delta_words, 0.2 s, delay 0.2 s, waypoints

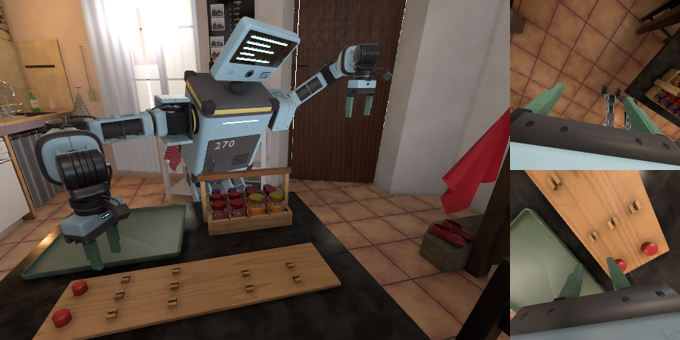R -337 353 423, -1 100 2, -17 2 -99, 43. L 408 93 931, 0 100 0, -84 0 -55, 110. Base. Camera 1172, 0 33 94, 100 1 0

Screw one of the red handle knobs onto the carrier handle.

R left 46 down 20 near 37 cw 3 L right 0 B500500500
